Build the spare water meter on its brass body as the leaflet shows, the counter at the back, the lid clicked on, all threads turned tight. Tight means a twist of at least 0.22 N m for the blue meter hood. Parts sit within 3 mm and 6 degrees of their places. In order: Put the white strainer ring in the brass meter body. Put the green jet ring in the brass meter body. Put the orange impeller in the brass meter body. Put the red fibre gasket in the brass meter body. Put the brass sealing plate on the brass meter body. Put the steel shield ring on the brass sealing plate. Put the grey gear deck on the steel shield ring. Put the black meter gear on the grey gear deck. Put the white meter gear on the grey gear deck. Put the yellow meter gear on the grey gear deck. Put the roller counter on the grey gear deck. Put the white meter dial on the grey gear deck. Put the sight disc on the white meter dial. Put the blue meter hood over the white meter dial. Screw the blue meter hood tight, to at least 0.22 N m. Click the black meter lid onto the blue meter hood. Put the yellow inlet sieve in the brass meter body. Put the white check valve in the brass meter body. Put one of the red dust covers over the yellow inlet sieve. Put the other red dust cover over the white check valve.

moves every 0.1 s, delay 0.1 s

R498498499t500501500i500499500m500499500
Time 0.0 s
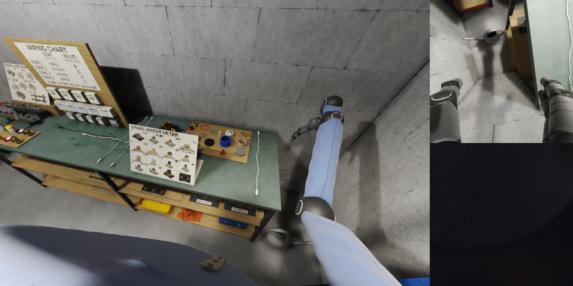C546 R636667412500600500413500549152t500408677i515590678m485590678e586648300 E530546

R493499504504500498500t500509500i500491500m500491500
R484500511511500495500t500512500i500488500m500488500
R477501515516500493500t500511499i500489499m500489499
R475500516517500492500t500508499i500490499m500490499
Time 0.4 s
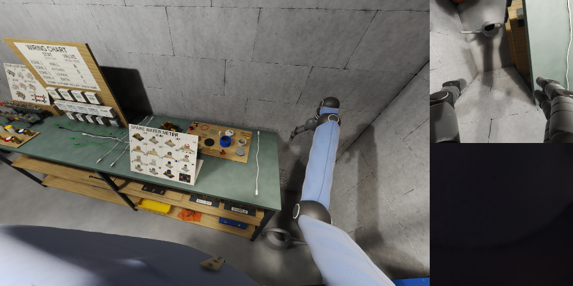C546 R631667416506599514413499549135t500420677i515578678m485578678e581654295 E530546

R475501517518501492500t500506500i500489500m500489500
R475502517518501492500t500506500i500488500m500488500
R476502517518500492500t500506500i500488500m500488500
R476501518518499492500t500507500i500488500m500488500
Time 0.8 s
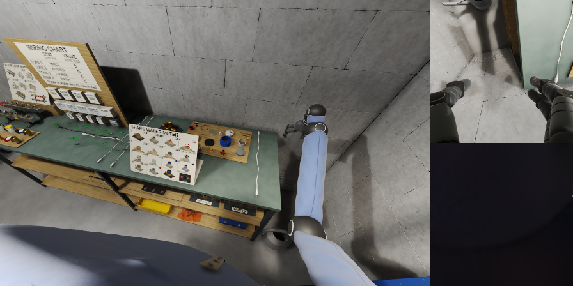C546 R621668424518591538413497549113t500428677i515564678m485564678e579663285 E530546

R476501518518500492500t500508500i500488500m500488500
R476501517518500492500t500509500i500488500m500488500
R482501511514499494500t500509500i500488500m500488500
R499498500501500500500t500509500i500490500m500490500
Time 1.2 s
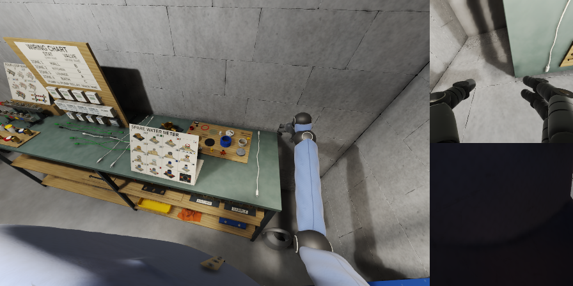C546 R615668429524582551413495549089t500438677i515549678m485549678e584668277 E530546

Rt500510500i500495500m500495500
Rt500510500i500497500m500497500
Rt500510500
Rt500501500i500497500m500497500
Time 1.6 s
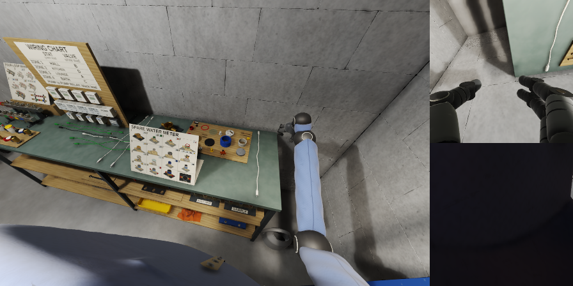C546 R614668430524582552413495549073t500449677i515544678m485544678e584668277 E530546

Rt500505499i500493499m500493499
Rt500504500i500499500m500499500
Rt500509499i500496499m500496499
Rt500502500i500503500m500503500e507496503
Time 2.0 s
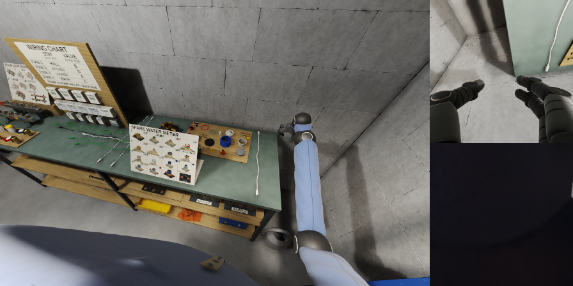C546 R614668430524582552413495548062t500456676i515540678m485540678e583668277 E530546

hold
R500499499500500500500
hold
hold
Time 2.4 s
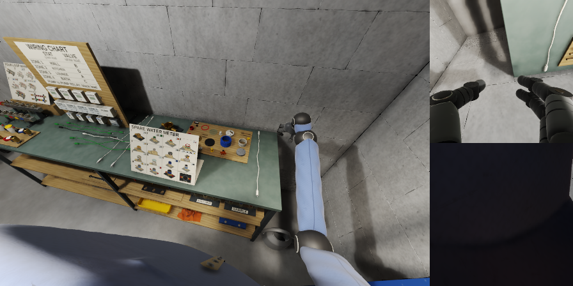C546 R613669430524582552413495548064t500456676i515542678m485542678e584667277 E530546

hold
R501499498
R500498499
R497500501503500499500
R494502504506500498500
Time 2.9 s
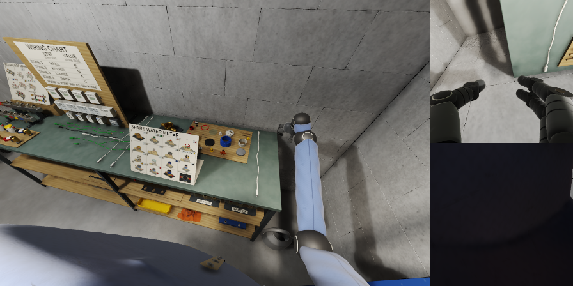C546 R613668430524582552413494548064t500456676i515542678m485542678e584667277 E530546

R495504503509500496500
R504494497500500501500
R503497497
hold
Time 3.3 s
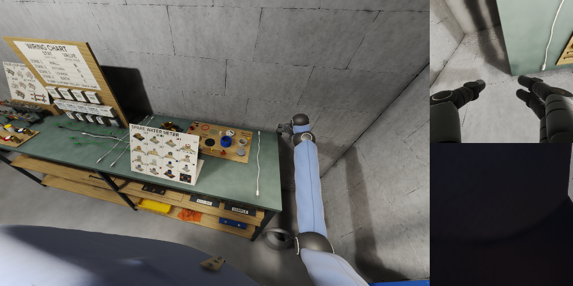C546 R612668430524581554413494548064t500456676i515543678m485543678e585668275 E530546

hold
hold
R501498498 B500502500
B498508500
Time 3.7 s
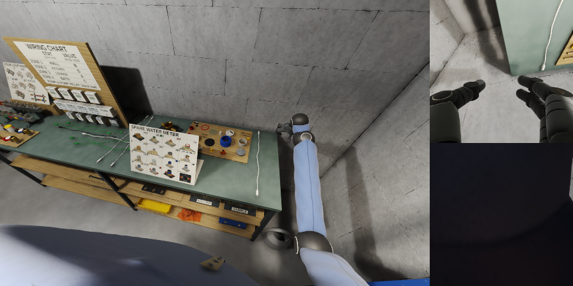C546 R611668431524581554413494548064t500456676i515543678m485543678e584668276 E530546

B495518500
B492529500
R493498502 B490540501
B488549501
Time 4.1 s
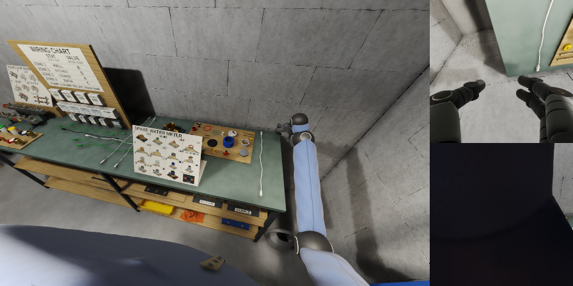C546 R609668432523581554412493548064t500456676i515543678m485543678e582668278 E530546

B486556500
B485560500
B484563501
B483565501
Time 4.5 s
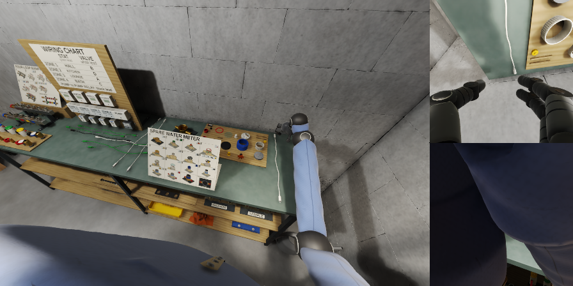C546 R611669431524581554413494548064t500456676i515543678m485543678e583668277 E530546

B483565500
B484562500
B486558500
B487551500
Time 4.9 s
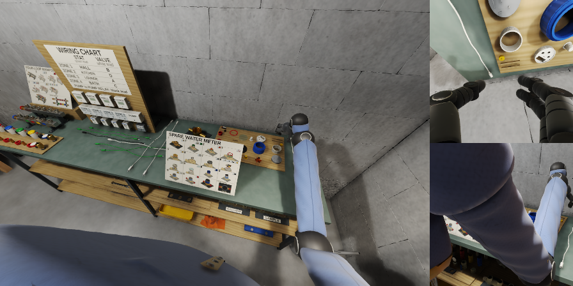C546 R611668431524581554413494548064t500456676i515543678m485543678e584668277 E530546

B489543500
B491534501
B494523501
B497512500
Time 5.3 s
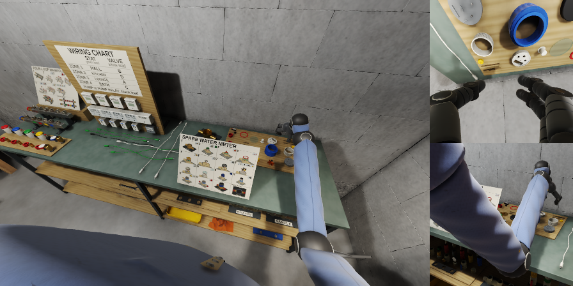C546 R612669431524581554413494548064t500456676i515543678m485543678e585668276 E530546

hold
hold
hold
hold
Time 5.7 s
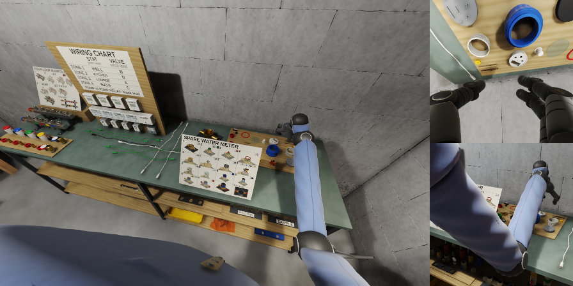C546 R611669431524581554413494548064t500456676i515543678m485543678e583668277 E530546

hold
hold
hold
R499499499501500500500
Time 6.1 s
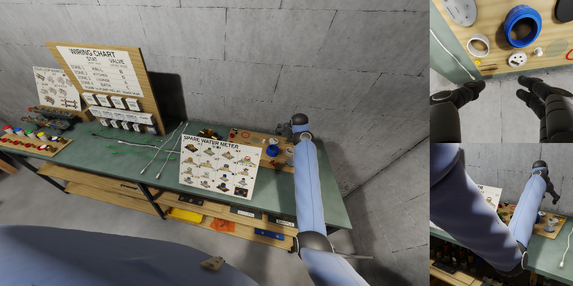C546 R611669431524581554413494548064t500456676i515543678m485543678e584668277 E530546

R500501499504500498500
R501502499508500496500
R503502498510500495500
R502503497510500495500
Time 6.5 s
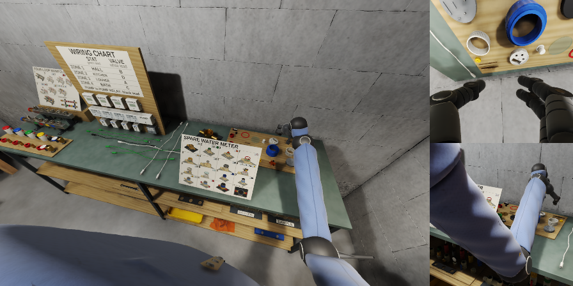C546 R612669431527576560412493548064t500456676i515543678m485543678e587669273 E530546

R502502495510500494500
R501502494510500494500
hold
R499499498
